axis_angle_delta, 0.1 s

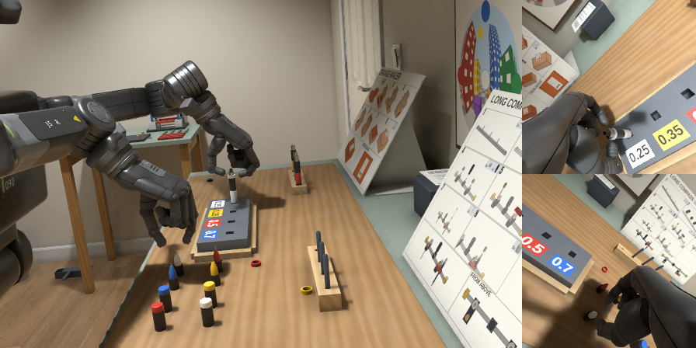R 414 -189 79, 2 0 -100, 100 0 2, 14, tips 15 25 124, 15 66 125, 6 43 73, -10 40 65, -22 39 59. L 494 103 96, -17 10 -98, -99 -1 17, 15, tips 17 -26 106, 17 -68 108, 6 -44 74, -10 -40 66, -22 -39 60. Base. Camera 581 -996 371, -2 97 -24, 100 0 -10

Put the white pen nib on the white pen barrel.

right position: 0.0 0.0 -1.0; rotation: -0.32 0.95 0.00 0.3; gripper: 1.0; thumb: 0.0 0.2 0.0; index: 0.0 -0.2 -0.1; middle: 0.0 0.0 0.0; ring: 0.0 0.0 0.0; little: 0.0 0.0 0.0
left position: 1.1 3.7 0.5; rotation: -0.43 -0.90 0.04 1.4; gripper: 1.5; thumb: 0.0 0.0 0.0; index: 0.0 0.0 0.0; middle: 0.0 0.0 0.0; ring: 0.0 0.0 0.0; little: 0.0 0.0 -0.1
base: 0.0 0.0 0.0
